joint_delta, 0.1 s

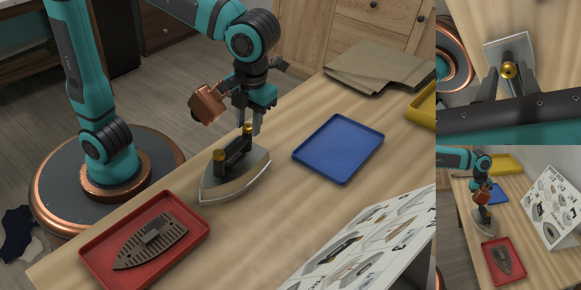R joints -13 -6 110 0 76 100, 579 123 120, 0 0 -100, 100 6 0, 35. Camera 1006 -390 668, -53 51 -68, 70 71 -1

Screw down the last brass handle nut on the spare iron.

R499499501497498107500
